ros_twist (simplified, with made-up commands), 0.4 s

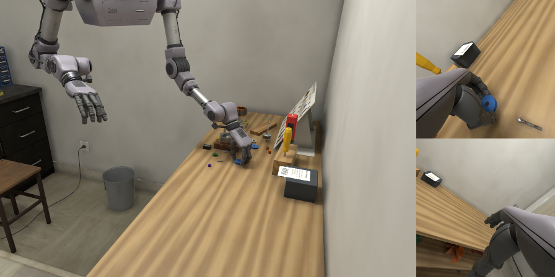R 323 -291 287, 35 -8 -93, 93 13 34, 96, tips 15 -12 123, 26 105 124, 5 106 125, -16 106 122, -40 102 103. L 501 257 20, 0 0 -100, -100 2 0, 35, tips 15 -22 124, 23 -72 125, 5 -72 125, -11 -40 62, -27 -38 57. Base. Camera 1273 -666 658, -66 63 -41, 68 73 3

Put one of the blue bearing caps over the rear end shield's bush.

right_twist: {linear: {x: 0.000, y: 0.000, z: 0.000}, angular: {x: 0.00, y: 0.00, z: 0.00}}
right_gripper: {position: 0.096}
right_thumb: {thumb_x: 0.000, thumb_y: 0.000, thumb_z: 0.000}
right_index: {index_x: 0.000, index_y: 0.000, index_z: 0.000}
right_middle: {middle_x: 0.000, middle_y: 0.000, middle_z: 0.000}
right_ring: {ring_x: 0.000, ring_y: 0.000, ring_z: 0.000}
right_little: {little_x: 0.000, little_y: 0.000, little_z: 0.000}
left_twist: {linear: {x: -0.019, y: 0.012, z: 0.112}, angular: {x: 0.00, y: 0.00, z: 0.19}}
left_gripper: {position: 0.020}
left_thumb: {thumb_x: 0.000, thumb_y: 0.000, thumb_z: 0.000}
left_index: {index_x: 0.000, index_y: 0.000, index_z: 0.000}
left_middle: {middle_x: 0.000, middle_y: 0.000, middle_z: 0.000}
left_ring: {ring_x: 0.000, ring_y: -0.003, ring_z: -0.004}
left_little: {little_x: 0.000, little_y: -0.003, little_z: -0.007}
cmd_vel: {linear: {x: 0.000, y: 0.000}, angular: {z: 0.000}}
